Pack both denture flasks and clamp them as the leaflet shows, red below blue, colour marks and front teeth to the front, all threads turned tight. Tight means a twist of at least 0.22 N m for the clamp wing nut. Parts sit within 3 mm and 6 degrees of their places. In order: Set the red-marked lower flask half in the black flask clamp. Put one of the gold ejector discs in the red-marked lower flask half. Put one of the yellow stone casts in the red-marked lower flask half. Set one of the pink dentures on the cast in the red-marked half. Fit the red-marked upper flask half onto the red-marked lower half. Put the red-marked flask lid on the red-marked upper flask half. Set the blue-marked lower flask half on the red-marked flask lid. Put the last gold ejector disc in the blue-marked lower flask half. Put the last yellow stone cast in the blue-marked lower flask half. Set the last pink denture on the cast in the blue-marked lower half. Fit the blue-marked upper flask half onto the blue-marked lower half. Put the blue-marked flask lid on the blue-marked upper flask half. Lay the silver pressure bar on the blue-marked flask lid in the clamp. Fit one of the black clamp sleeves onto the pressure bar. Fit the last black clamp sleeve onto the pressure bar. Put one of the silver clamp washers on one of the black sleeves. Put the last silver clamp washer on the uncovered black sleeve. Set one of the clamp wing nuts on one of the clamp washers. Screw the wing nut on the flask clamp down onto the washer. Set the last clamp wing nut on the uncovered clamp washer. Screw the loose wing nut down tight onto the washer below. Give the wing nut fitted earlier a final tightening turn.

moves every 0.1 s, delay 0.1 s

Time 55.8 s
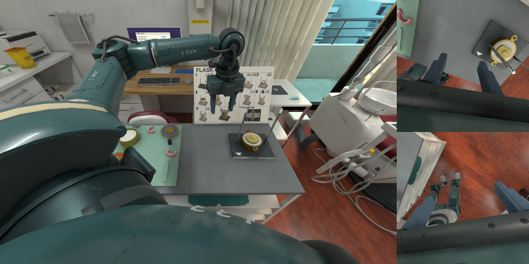C545 R616519247499600500574501433110e599484177 L519580361500600501598499518057e448532352 E542545

L448534494499516501500
L449534494500516500500
L450534494500516500500
L450535494500516501500
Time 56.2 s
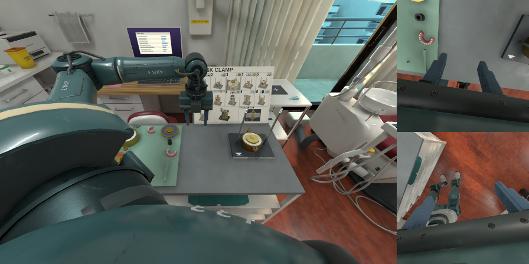C545 R616519247499600500574501433110e599484177 L496595358500600500600500494057e425538344 E542545

L450536494500516501500
L454538495500515500500
L461541496500513500500
L473541497500509500500
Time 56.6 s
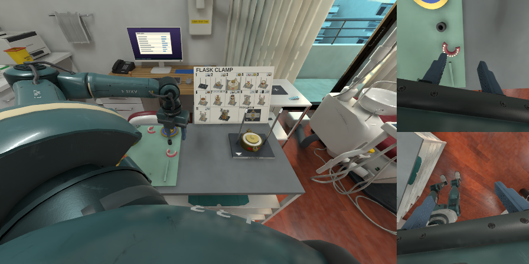C545 R616519247500600500574501433110e599484177 L476611355500600500596500471057e408539332 E542545

L485536499500504500500
L494524499
L498511500
hold
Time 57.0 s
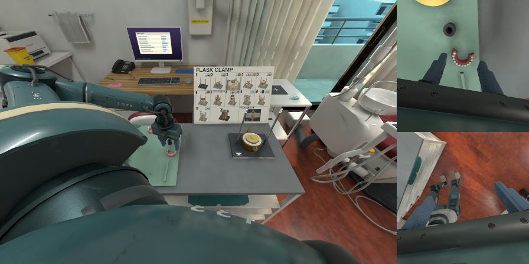C545 R616519247500600500574500433110e599484177 L470624354500600500594500465057e406539329 E542545

hold
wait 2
L501510500500501500500
L501521501
L500521501
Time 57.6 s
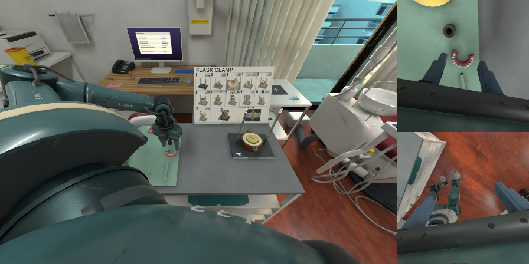C545 R616519247500600500574500433110e599484177 L470626355500600500594500465057e406540330 E542545

L500515500
L500508500
hold
hold
